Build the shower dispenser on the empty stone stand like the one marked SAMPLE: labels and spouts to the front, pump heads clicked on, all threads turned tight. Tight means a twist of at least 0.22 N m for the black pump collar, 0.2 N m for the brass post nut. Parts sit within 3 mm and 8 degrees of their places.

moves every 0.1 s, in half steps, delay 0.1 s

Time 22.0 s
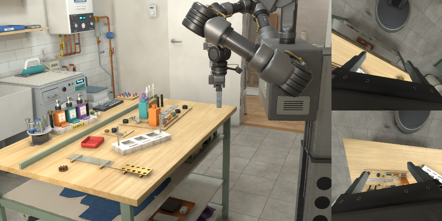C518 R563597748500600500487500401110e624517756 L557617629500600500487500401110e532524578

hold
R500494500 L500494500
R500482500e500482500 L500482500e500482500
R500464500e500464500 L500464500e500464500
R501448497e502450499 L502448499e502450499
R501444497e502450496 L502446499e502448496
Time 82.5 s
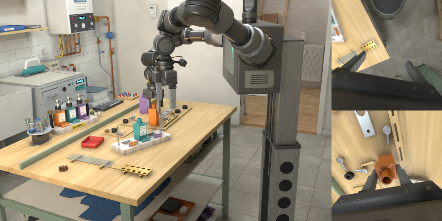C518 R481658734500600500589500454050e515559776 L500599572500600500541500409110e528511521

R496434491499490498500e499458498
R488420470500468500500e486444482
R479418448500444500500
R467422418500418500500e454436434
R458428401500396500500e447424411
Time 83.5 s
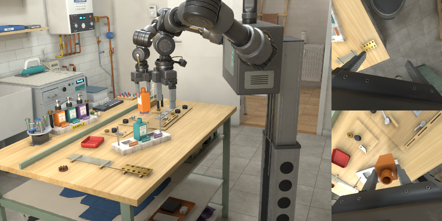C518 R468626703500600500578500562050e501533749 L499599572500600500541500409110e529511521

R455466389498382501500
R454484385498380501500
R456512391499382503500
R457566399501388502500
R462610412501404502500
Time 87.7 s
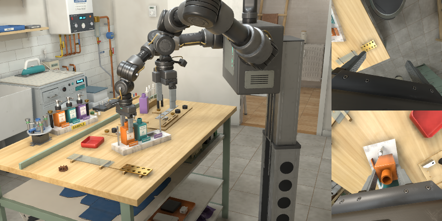C518 R451657660500600500437500577050e491558698 L500599572500600500541500409110e529511521

R502496499
R502486499
R500472500
R500452504500502500500
R502436516499508498510
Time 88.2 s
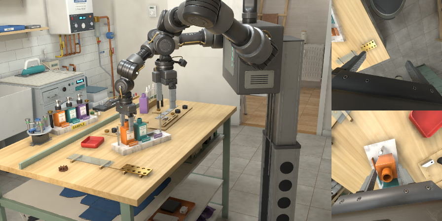C518 R451655660500600500437500577058e491556699 L500599572500600500541500409110e529511521

R503428540500522500500
R507436566500534500500
R508456596500548500500
R512474616499560498500
R512490627499566498500
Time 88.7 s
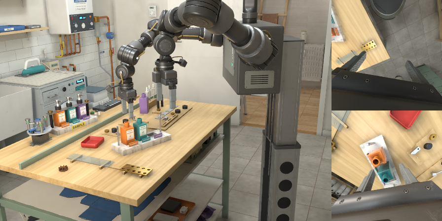C518 R452640672499600500455500589068e490545714 L500599572500600500541500409110e529511521

R512498627499566498500
R512504627502566499500e524504609
R514502626502566499500e530500602
R514502626502566499500
R514504626500566500500
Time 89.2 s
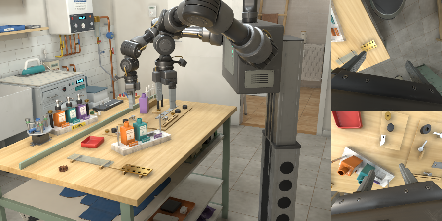C518 R455639703500600500510500599068e495545742 L499599572500600500541500409110e528511521

R511502625500564500500
R512502627500564500500
R511502625500566500500
R512502627500566500500
R513502624500566500500
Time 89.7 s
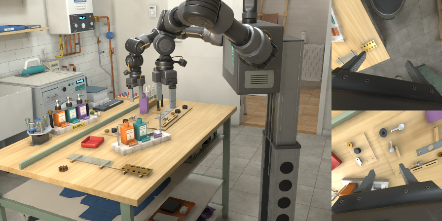C518 R458640735500600500562500578068e506548765 L500599572500600500541500409110e529511521

R513502624500564500500e542504552
R512502627502566499500
R512502627502566499500
R511504625500566500500
R511502623500564500500
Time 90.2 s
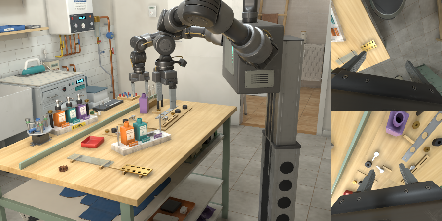C518 R461640766500600500595500532068e517550778 L500599572500600500541500409110e528511521

R510500610500558500500
R509500593502550499500
R506500564502534499500
R504500537503520501500
R502500514
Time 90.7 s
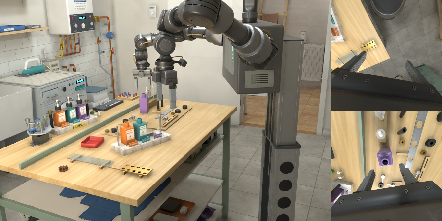C518 R464641792501600500599499486068e520553781 L500599572500600500541500409110e528511521

hold
R501500502500500500500
R500500500
hold
hold
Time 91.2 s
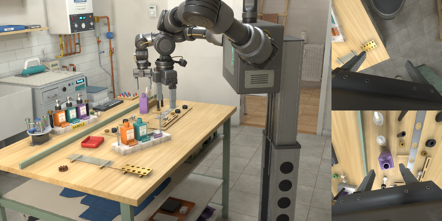C518 R464641794500600500598500482068e521553781 L500599572500600500541500409110e528511521

hold
R500508500500498500500
R500522500
R499544498500498500500
R497560499500498500500
R498566501
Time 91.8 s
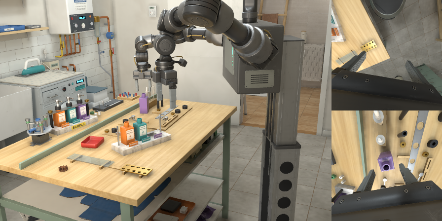C518 R464645793500600500599500483068e520556781 L500599572500600500541500409110e528511521

R500562500500498500500
R500542500
R500522500500500500495
R500506500
R502502499
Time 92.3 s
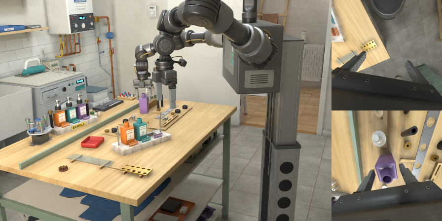C518 R463657793501600500599499485068e517564778 L500599572500600500541500409110e528511521

R502500499500500500495
hold
R500500500500500500495
hold
R500500500500500500495
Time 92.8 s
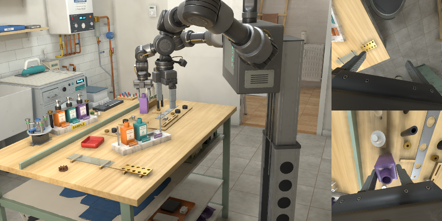C518 R464658793501600500599499484053e517564778 L500599572500600500541500409110e528511521

hold
R500498500500500500495
hold
hold
R500500500
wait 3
R500490500
R502476499
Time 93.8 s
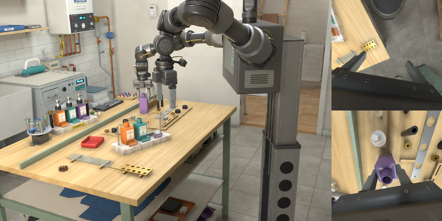C518 R463658793501600500599499484050e517564778 L500599572500600500541500409110e528511521

R501456497501498502500
R503440490500494500500e513458516
R504436473500482500500e515448516
R510440449500468500500e520452518
R512450418500450500500
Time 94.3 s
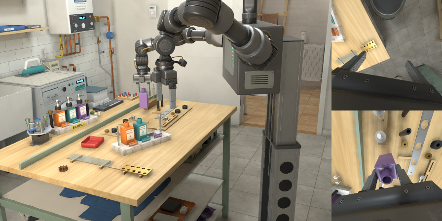C518 R464647791500600500599500489050e520556781 L500599572500600499541500409110e529511521

R516462394499434498500
R517468381499424498500
R519470376500422500500
R518470374498422501500e483458479
R520470373497420499500e475452469
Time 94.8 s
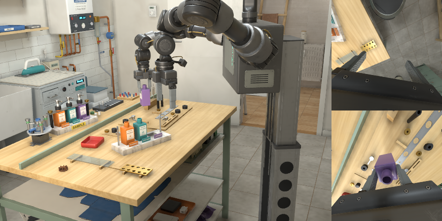C518 R467638767500600501590500543050e522548783 L500599572500600500541500409110e528511521

R521468375499422498500
R519470376499422498500
R517470377499422498500
R517470375497422499500
R518470374498422501500e456468434
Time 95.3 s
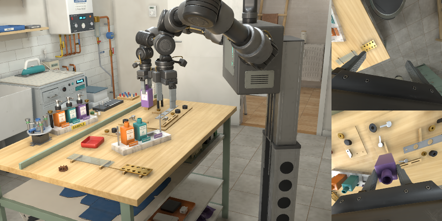C518 R472630736500600501543499590050e514539773 L500599572500600500541500409110e529511521

R521470375500422500500e456466427
R521472375500420500500e456466418
R519482376499422498500
R518522379499424498500
R516564390500430500500
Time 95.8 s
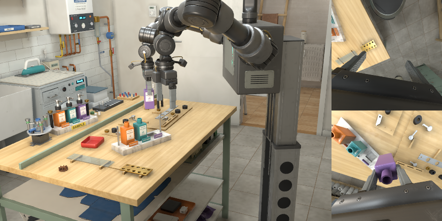C518 R476624708500600501483499599050e503532754 L500599572500600500541500409110e528511521

R514600410498444501500
R509606436498460501500
R506580465498478501500
R504548488498490501500
R500530500
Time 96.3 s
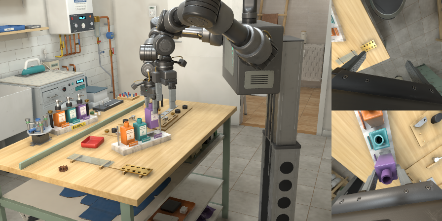C518 R480644684500600501437500578050e493545736 L499599572500600500541500409110e529511521

R501530502
R500528500
R500522500
R500512500
hold
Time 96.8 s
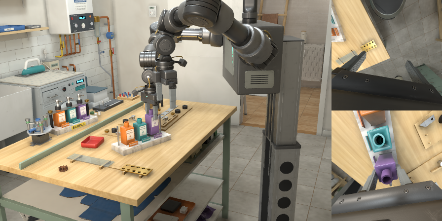C518 R480651684500600500437500577050e493550735 L500599572500600500541500409110e529511521

hold
hold
hold
R498502501
R499504503
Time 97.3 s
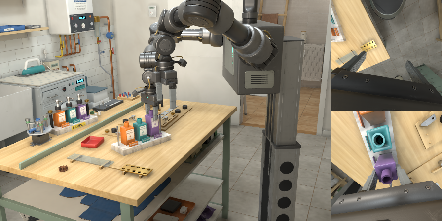C518 R480651684500600500437500577050e493551735 L500599572500600500541500409110e529511521

R501506502
R501508502
R500510500
R500512500
R500512500
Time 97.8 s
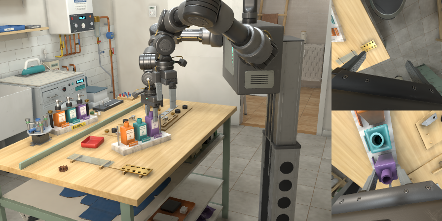C518 R480653684500600500437500577050e493552735 L500599572500600500541500409110e529511521

R502512499
R502512499
R500510500
R500510500
R500510500
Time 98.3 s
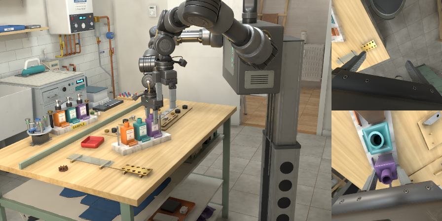C518 R480656684500600500437500577050e493555735 L500599572500600500541500409110e529511521

R500510500
hold
R500500500
hold
hold
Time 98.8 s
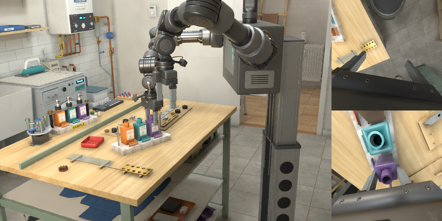C518 R480657684500600500437500577050e493556734 L500599572500600500541500409110e529511521

hold
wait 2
R501500502500500500510
R501500502500500500508
hold
hold
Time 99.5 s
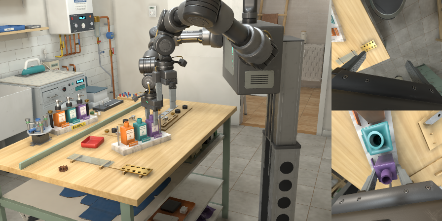C518 R480657684500600500437500577052e493556735 L500599572500600500541500409110e529511521

R500496500
R500488500
R500474500
R500454500
R500436500500500500495
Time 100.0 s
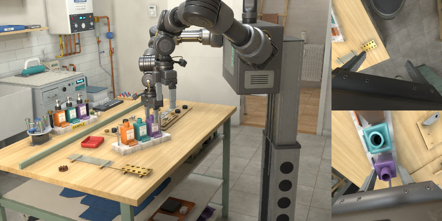C518 R480655684500600500437500577058e493554735 L500599572500600500541500409110e529511521

R502430510
R502432525500502500495
R502452553500504500500
R502472581500506500495
R505494608500508500500
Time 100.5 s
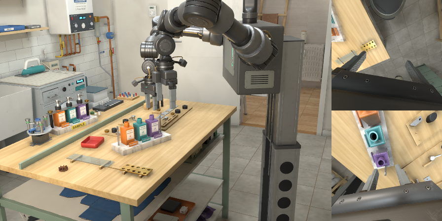C518 R480639691500600500438500578043e496543742 L500599572500600500541500409110e529511521

R504504623500508500495e548494597
R506512627501508497500
R505510625502508499495
R505510625500510500500
R504512628500510500500
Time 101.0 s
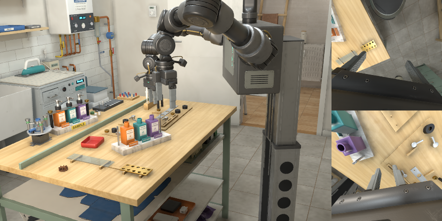C518 R481640721500600500444500583033e507543765 L500599572500600500541500409110e529511521

R504512628500508500500
R506512627500508500500e565506566
R505512625500508500500e562506557
R505512625502508499500e560510552
R503512626503508501500e557522546
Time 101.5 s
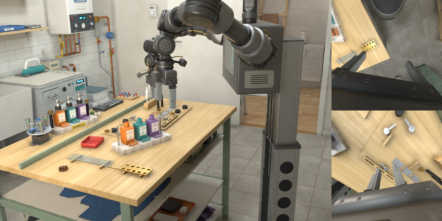C518 R482644753500600499450501586033e524545784 L500599572500600500541500409110e528511521

R505512625501510502500e555524540
R505512625500510500500
R506512627500510500500
R503512626503508501500
R502512624503508501500
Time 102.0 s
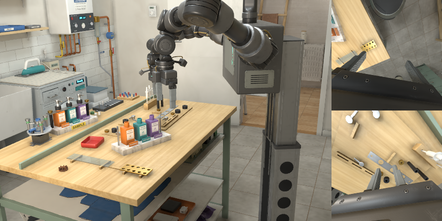C518 R484647784500600499457501590033e536550793 L500599572500600500541500409110e528511521

R502516613502508499500
R505518597500506500500
R502516570501504502500
R502512542
R500506517502502499500
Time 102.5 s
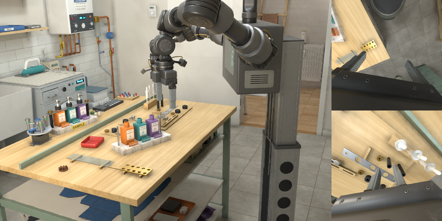C518 R484650807500600499461501592033e538553794 L500599572500600500541500409110e528511521

hold
hold
hold
hold
R500506500
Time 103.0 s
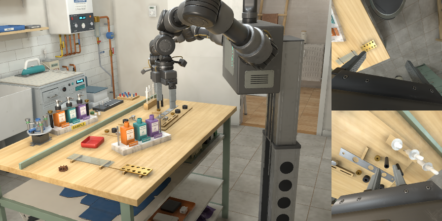C518 R484651809500600500462500593033e537554794 L500599572500600500541500409110e528511521

R502516499
R501530497
R502540499
R502544499
R503540501
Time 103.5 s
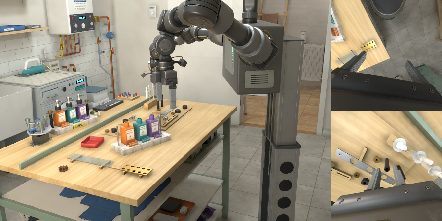C518 R484656809500600500462500593033e536557793 L500599572500600500541500409110e528511521

R500526500
R500512500501500502494
R499504498
hold
R500500500500500500494
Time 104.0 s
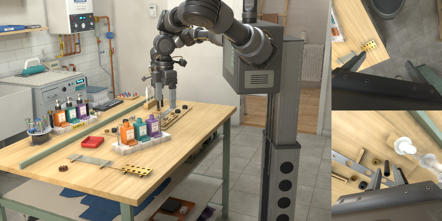C518 R485662809500600501462499593027e535560792 L500599572500600500541500409110e528511521

R500498500500500500494
R500500500500500500494
R500500500500500500494
R502500499500500500494
R502500499500500500494
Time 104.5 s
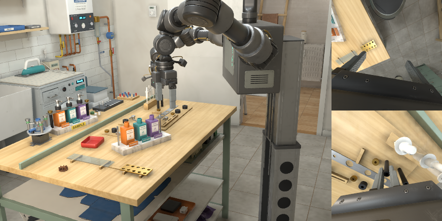C518 R485662809500600500462500593015e535560792 L500599572500600500541500409110e528511521

hold
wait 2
R500488500
R500476500
R500454500
R502436499
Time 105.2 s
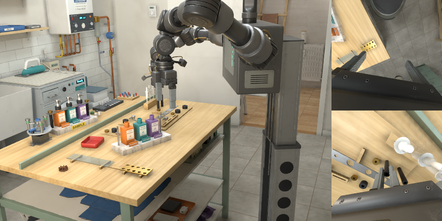C518 R485661809500600500462499593015e536559793 L500599572500600500541500409110e528511521

R500426500
R500430500
R500448500
R500468500
R500484500
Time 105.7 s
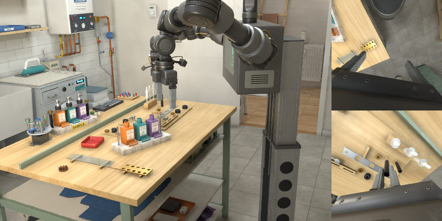C518 R485645809499600500462499593015e540551795 L500599572500600500541500409110e528511521

hold
hold
hold
B500500502
B500500508
B500500518
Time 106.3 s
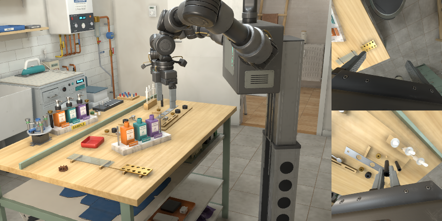C518 R485643809500600500462500593015e540550795 L500599572500600500541500409110e529511521

R499500498 B500500528
R498498494 L500500496 B500500537
R498498494 B500500545
B500500552
R499500498 B500500560
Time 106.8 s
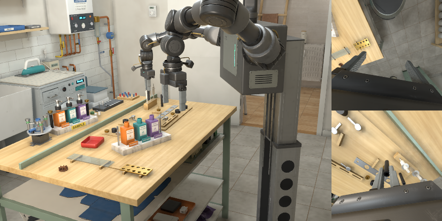C518 R470643798500600500454500589015e524551787 L507599563500600499549500413110e543511514

L502500500 B500500566
B500500573
R500498498 B500500576
B500500579
R500498498 L504500498 B500500582
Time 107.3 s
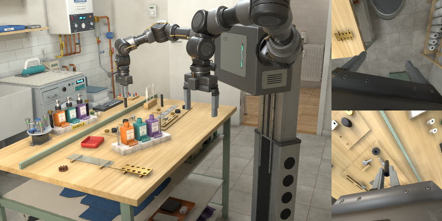C518 R438643762500600500434500575015e492551763 L529599543500600499568500427110e577511503

B500500583
B500500585
B500500584
B500500582
L500500500 B500500578
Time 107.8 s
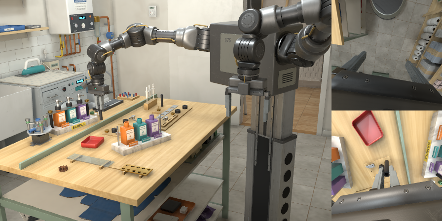C518 R409643701500600500413500549015e462551724 L568599524500600500588500453110e623511502

B500500575
B500500570
B500500565
B500500558
R501500503 B500500551
